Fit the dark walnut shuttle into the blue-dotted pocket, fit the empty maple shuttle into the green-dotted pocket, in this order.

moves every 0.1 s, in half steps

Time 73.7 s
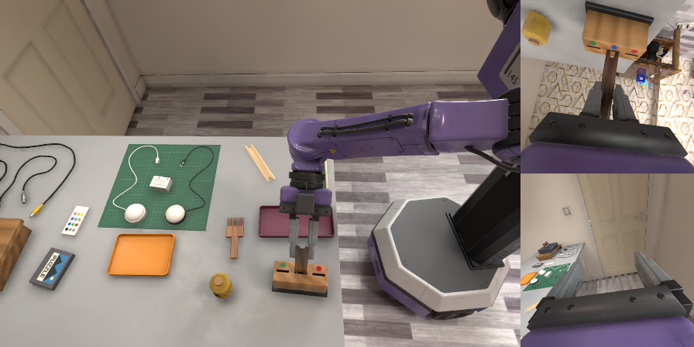C555 R541608499401507511511499599094e599548431 L506656305489558419599500487024e579583319

L500530500
L501536498
L501542498
L500542500
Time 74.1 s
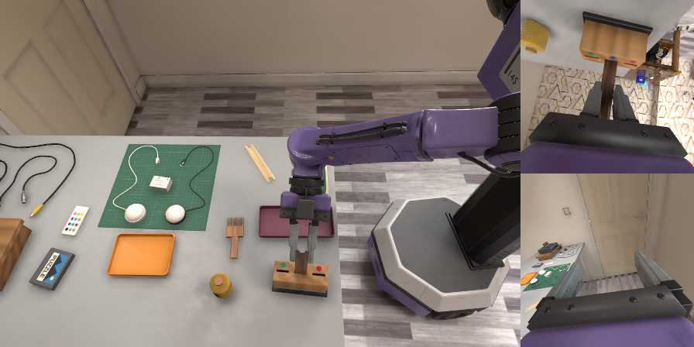C555 R541608499401507511511499599094e599548431 L507661305489558419599500487024e578587319

L500538500
L500532500
L500522500
L500516500
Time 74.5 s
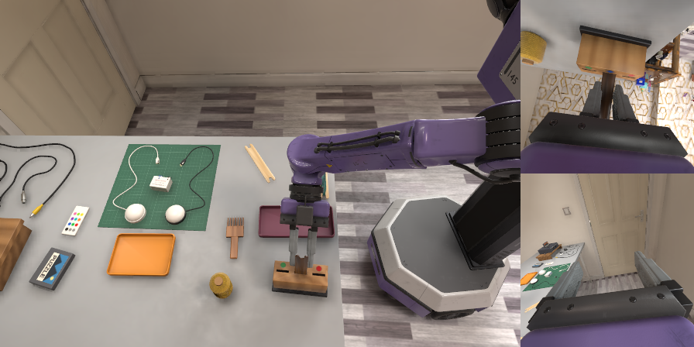C555 R541608499401507511511499599094e599548431 L506667305489558419599500487024e577590319

hold
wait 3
L498502499500500500500
hold
hold
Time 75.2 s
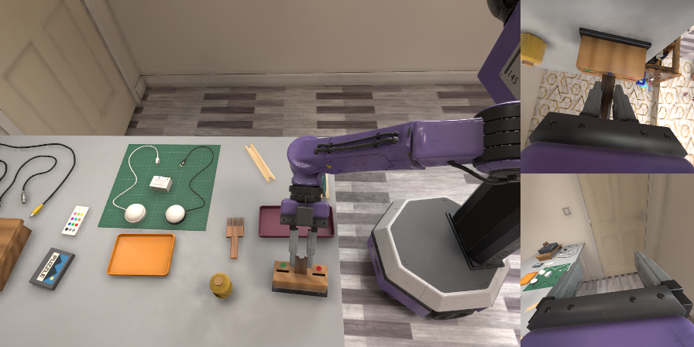C555 R541608500401507511511499599094e599548431 L506668305489557419599500487024e576591320

hold
L500500500500500500510
L500500500500500500505
hold
L500500500
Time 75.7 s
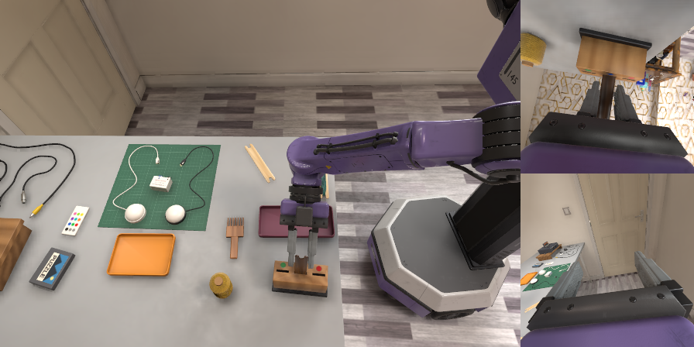C555 R541608499401507511511499599094e599548431 L506668305489557419599500487029e576591320

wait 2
L502496524506498501500
L504492549513496501500
L503490567526494504500
L501492570535492507500
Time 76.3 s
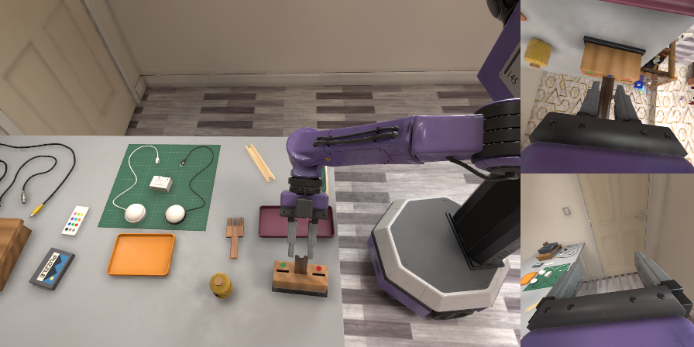C555 R541608499401507511511499599094e599548431 L507667311490562422599502489029e577590321

L497494568542490508500
L495496564544488507500
L493496563547488507500
L490496564547488507503
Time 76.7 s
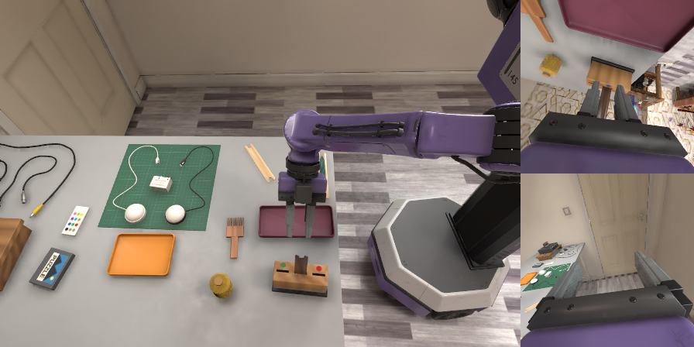C555 R541608499401507511511499599094e599548431 L506666323491579440600508496029e577589317

L489496566546488508500
L487496566546488508500
L487496566546488508500
L485498565546488508504
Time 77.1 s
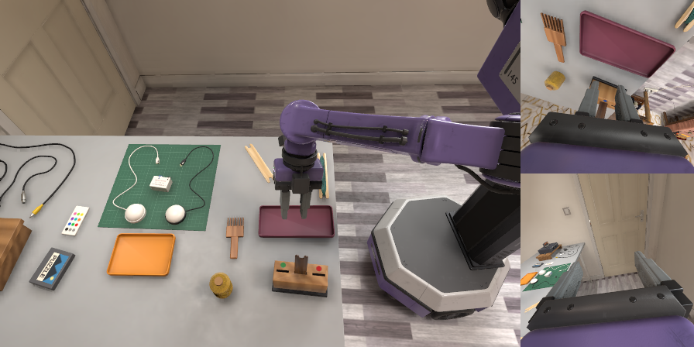C555 R541608499401507511511499599094e599548431 L504665334491592462599513507032e577589313

L484498567546488508500
L482498566546488508500
L481500568546488508500
L479502567546490508504
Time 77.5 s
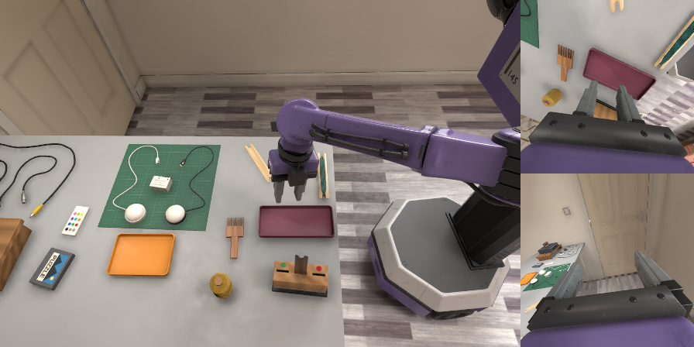C555 R541608499401507511511499599094e599548431 L501665346487598487597515518036e577592309

L480504565547490507500
L479504564546488508500
L480508562546488508500
L478510561546488508500
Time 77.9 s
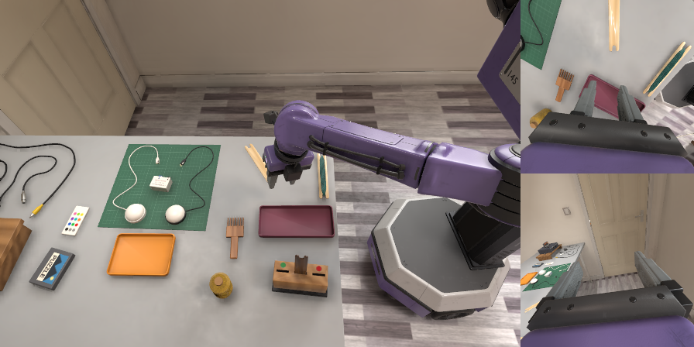C555 R541608499401507511511499599094e599548431 L497666357483598513595513528040e576597305

L477512559546490508500
L478514557546488508503
L479516552546488508500
L479518552546488508500
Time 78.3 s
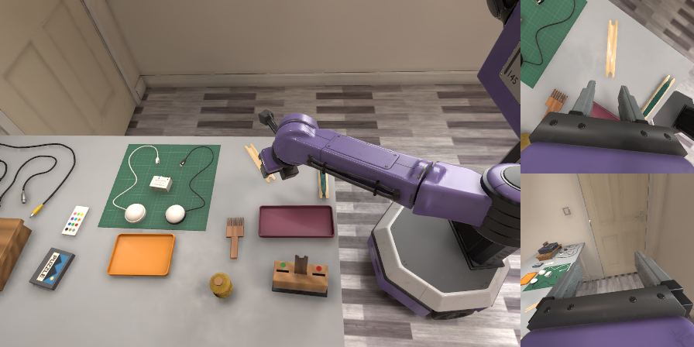C555 R541608499401507511511499599094e599548431 L494668367477590537592508537043e576605302

L479522548546488508500
L481528549546488508500
L481538544537490508500
L481544540529492506500
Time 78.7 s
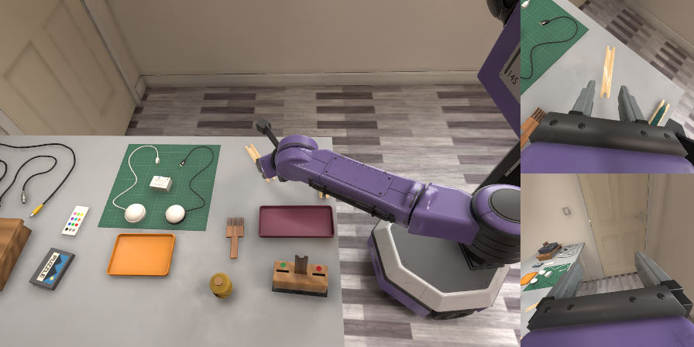C555 R541608499401507511511499599094e599548431 L490672375470577556589502545043e577615300

L486540531
L492528521508498502500
L497516510
hold
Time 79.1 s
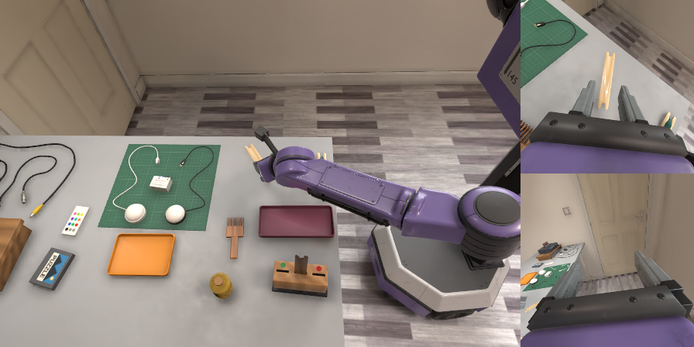C555 R541608500401507511511499599094e599548431 L488678379468572561589500547043e577621304

hold
hold
hold
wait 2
L497512505
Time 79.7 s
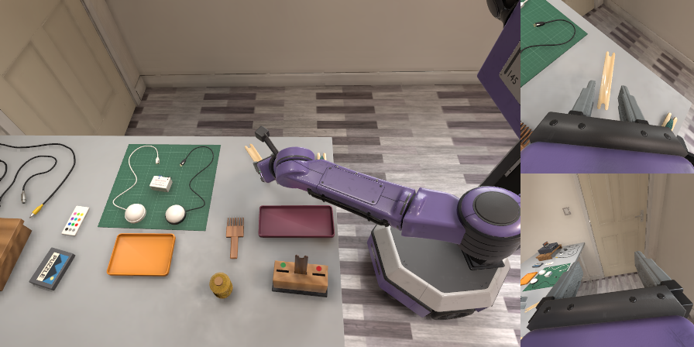C555 R541608499401507511511499599094e599548431 L488678379468572561588500547043e577621304

L494526510
L493538517502502501500
L493542517
L494538515
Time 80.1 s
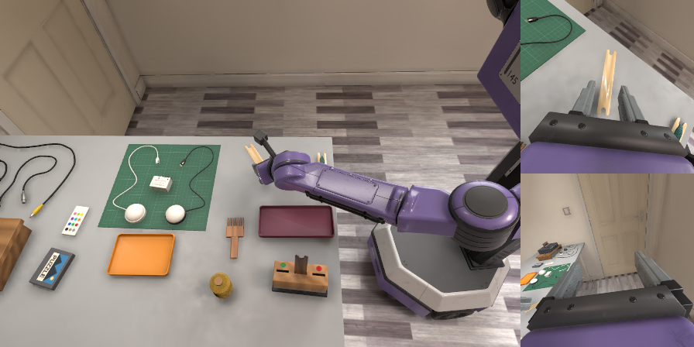C555 R541608500401507511511499599094e599548431 L487684382468572562589500546043e577625309

L497530510
L497520505
L499514502
L497510501
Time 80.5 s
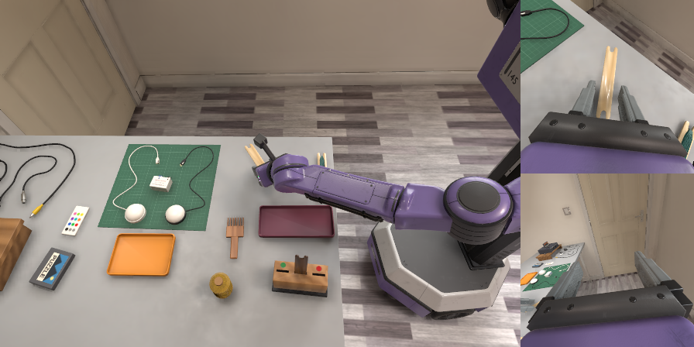C555 R541608499401507511511499599094e599548431 L486688383468572562589500546043e577627313

hold
hold
L500502500
hold
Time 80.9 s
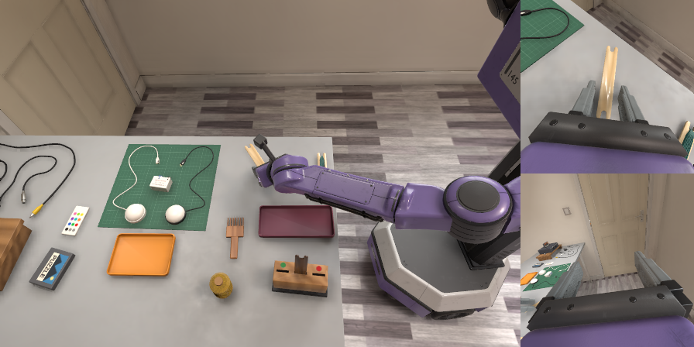C555 R541608499401507511511499599094e599548431 L486688383468572562589500546043e577628313

L500502500500500500460
L500502500500500500460
L500502500500500500468
hold
hold
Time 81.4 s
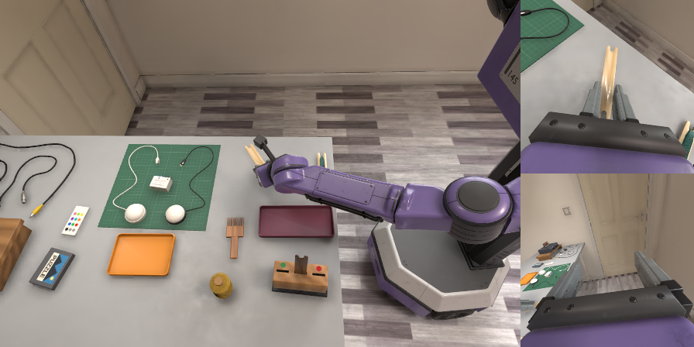C555 R541608499401507511511499599094e599548431 L486688383468571562589500546024e577628313

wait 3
L499474497498500499500
L501446491494500499500
L504416474483504497500
L508406454471508494500
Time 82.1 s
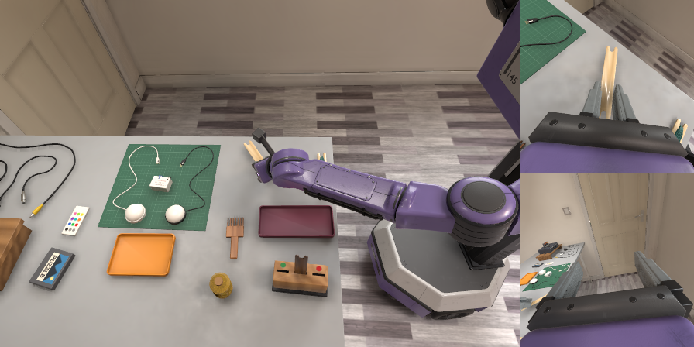C555 R541608499401507511511499599094e599548431 L486681381468574560589501545024e576623310

L511408437460512493500
L514416425456514493500
L515426416454514492500
L515434407454514492500
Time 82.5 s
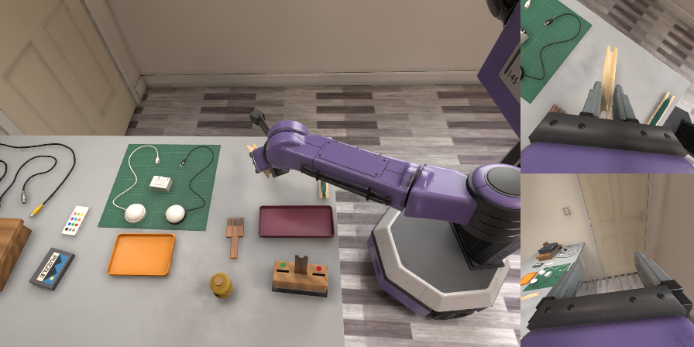C555 R541608500401507511511499599094e599548431 L488666370475587543592508538024e575608306

L517440401452514491500
L517444396452514491500
L516448394452514491500
L516452394452514491500
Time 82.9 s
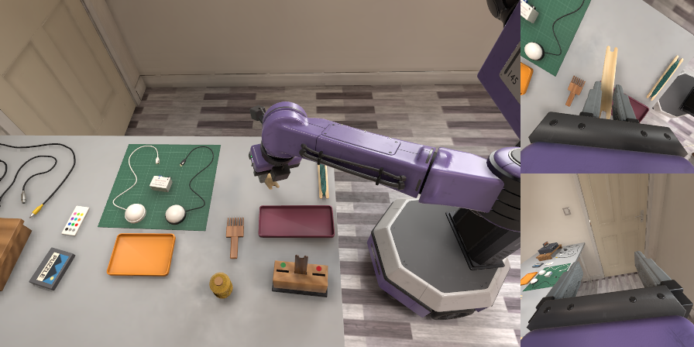C555 R541608499401507511511499599094e599548431 L491657352482596519595512527024e576597305

L516458394452514491500
L515462395452514491500
L515466400452514491500
L513468403452514491500
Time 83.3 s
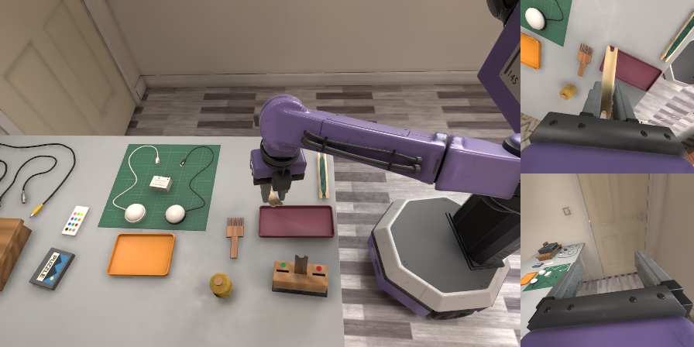C555 R541608499401507511511499599094e599548431 L494650335488599494598513516024e578590306

L511474409452514491500
L511478414454514492500
L511482423454514492500
L510484432454514492500
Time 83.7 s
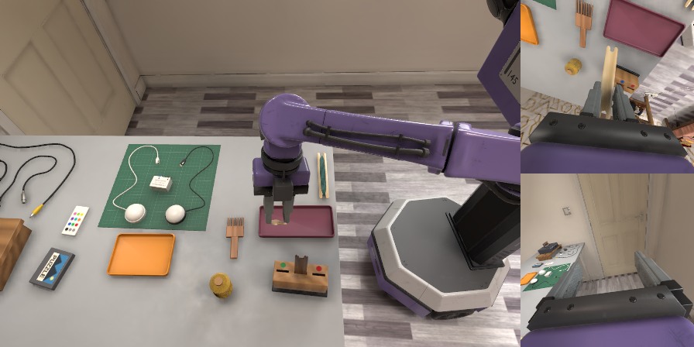C555 R541608499401507511511499599094e599548431 L496646320491595469599511504024e579586307

L508488440452514491500
L507490448452514491500
L504494458451514492500
L502498464453514493500
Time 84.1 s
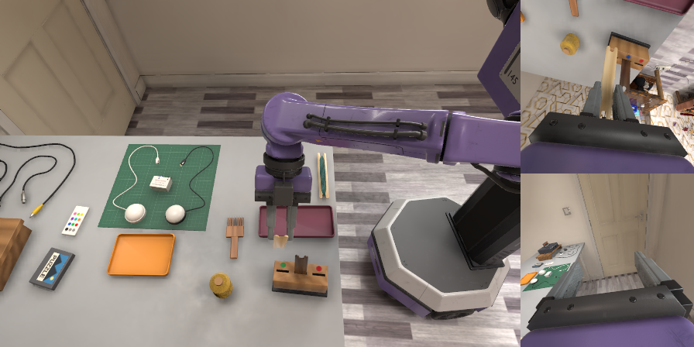C555 R541608499401507511511499599094e599548431 L497644311492583445600506494024e579584312

L502506473460512493500
L502512480468510495500
L503516488480506498500
L501516494489502498500
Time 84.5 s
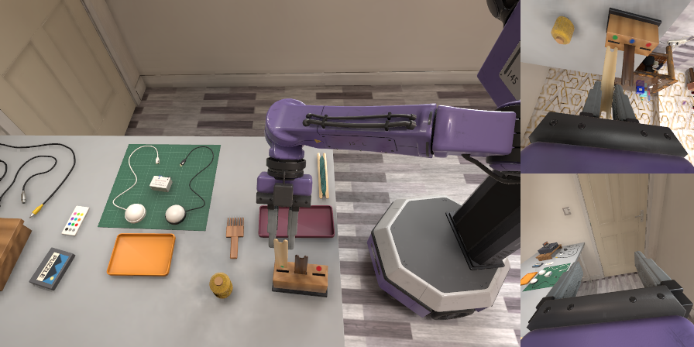C555 R541608499401507511511499599094e599548431 L497646307490571430599501487024e578586316

hold
L500506500
hold
hold
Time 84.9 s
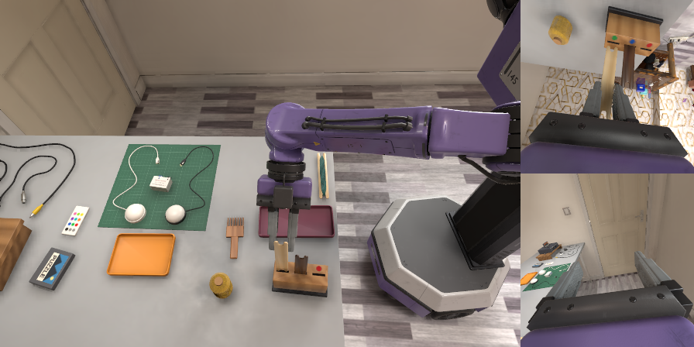C555 R541608499401507511511499599094e599548431 L497647307491569429599500487024e578587317

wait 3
L500504500503500499500
L501508498
L501512498
L501516498
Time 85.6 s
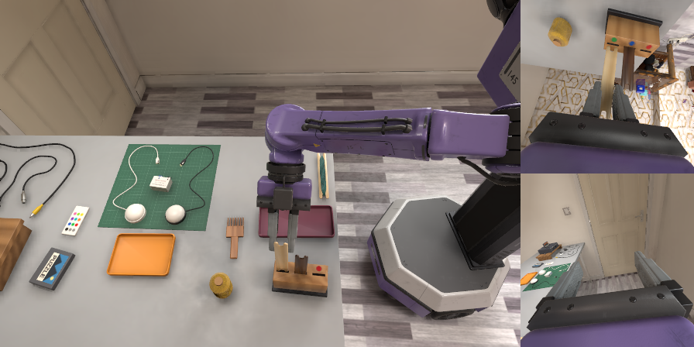C555 R541608499401507511511499599094e599548431 L497649306491570429599500487024e578587316

L500518500
L500522500
L500528500
L500536500
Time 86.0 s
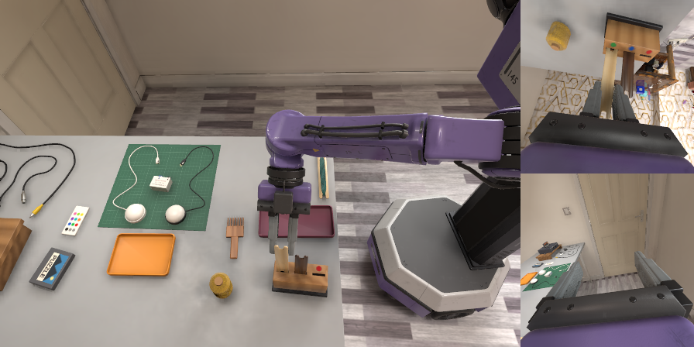C555 R541608499401507511511499599094e599548431 L497652306491570429599500487024e577589316

L500542500
L500542500
L502538501
L502530501
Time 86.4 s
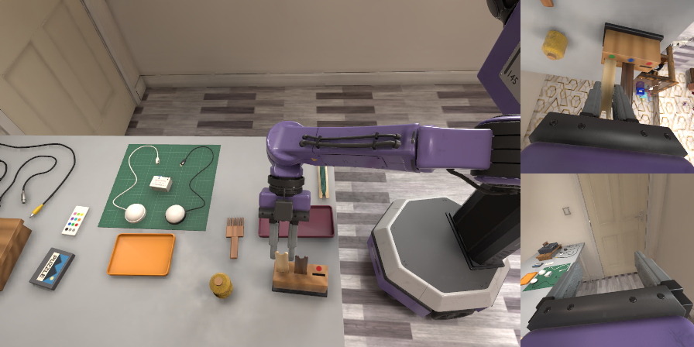C555 R541608499401507511511499599094e599548431 L497659306491570429599500487024e576593316

L500522500
L500516500
hold
hold
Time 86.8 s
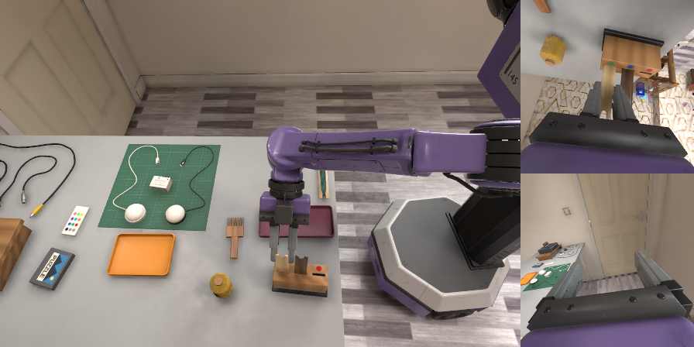C555 R541608499401507511511499599094e599548431 L497662306491570429599500487024e576595317

hold
hold
L500504500501500498510
L500504500501500498505
hold
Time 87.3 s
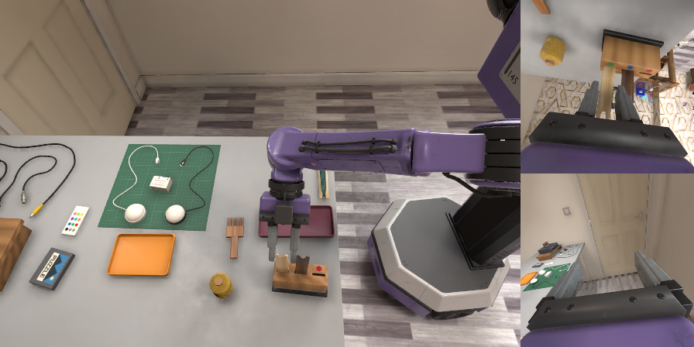C555 R541608499401507511511499599094e599548431 L497663307491570429599499487029e576596317

hold
L502494508
L505488524
L506474545500500500508
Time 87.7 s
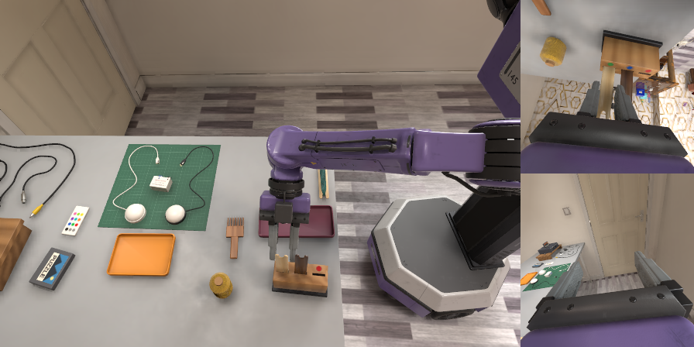C555 R541608499401507511511499599094e599548431 L497662308491570429599499487029e576595317

L508460565
L511446576500500500540
L512438579500500500540
L511438572500500500527
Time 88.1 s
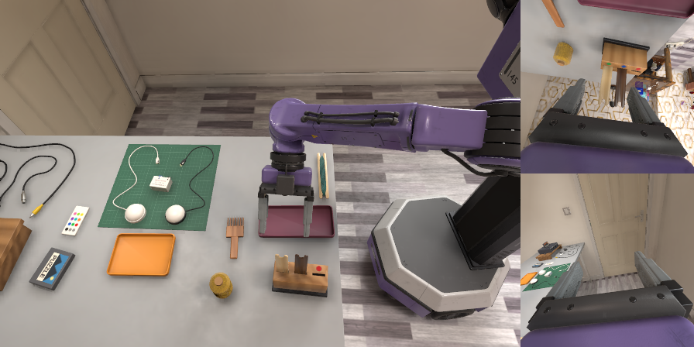C555 R541608500401507511511499599094e599548431 L499654320491570429599499487077e577592324

L509446556
L506462538
hold
L500492507
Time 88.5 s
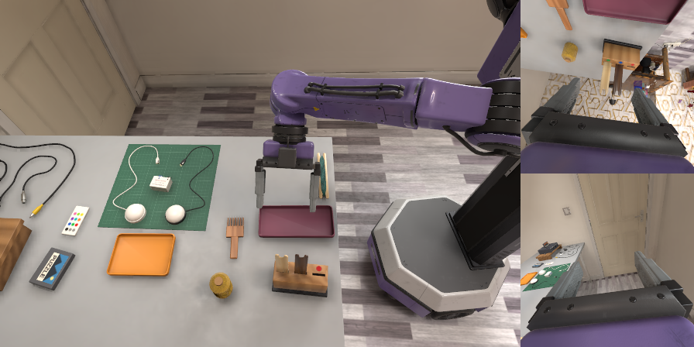C555 R541608500401507511511499599094e599548431 L500647328491570429599499487094e578589329

hold
hold
hold
hold
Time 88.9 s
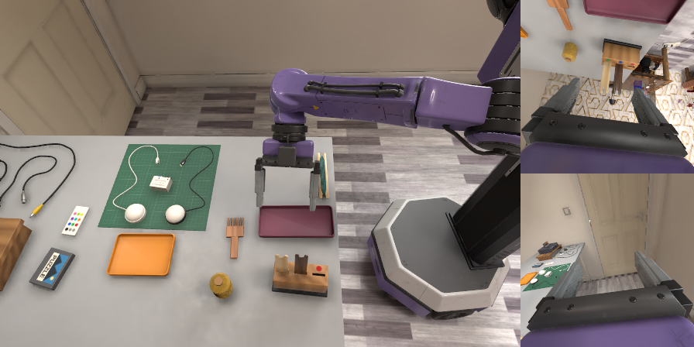C555 R541608499401507511511499599094e599548431 L500646328491570429599499487094e578590330

hold
hold
hold
hold
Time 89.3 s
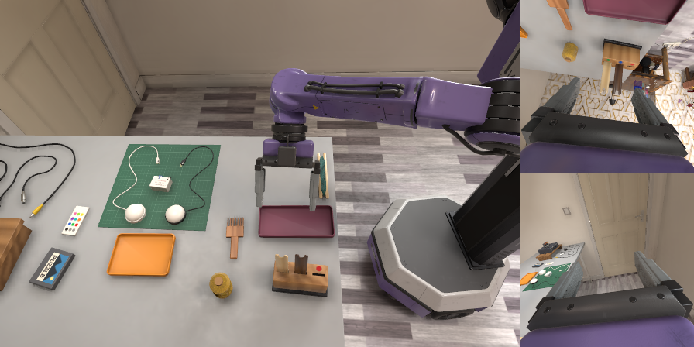C555 R541608499401507511511499599094e599548431 L500646328491570429599499487094e578590330

done
